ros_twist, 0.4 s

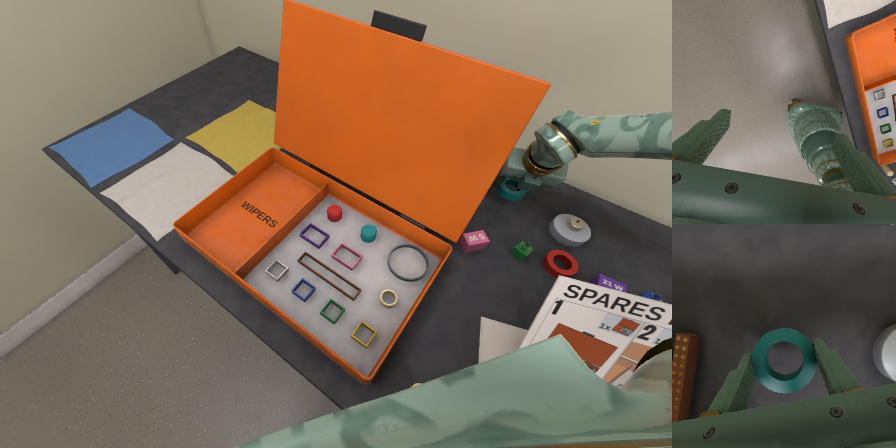R 474 -567 69, 27 -20 -94, -60 -80 0, 60. L 439 364 401, 0 0 -100, 0 -100 0, 110. Base. Head -17 54. Camera 119 -21 616, 56 -17 -81, -29 -96 0

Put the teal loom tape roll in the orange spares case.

right_twist: {linear: {x: -0.107, y: 0.001, z: 0.176}, angular: {x: 0.07, y: 0.09, z: -0.10}}
right_gripper: {position: 0.054}
left_twist: {linear: {x: 0.000, y: 0.000, z: 0.000}, angular: {x: 0.00, y: 0.00, z: 0.00}}
left_gripper: {position: 0.110}
cmd_vel: {linear: {x: 0.000, y: 0.000}, angular: {z: 0.000}}
head: {pan: 0.00, tilt: 0.00}
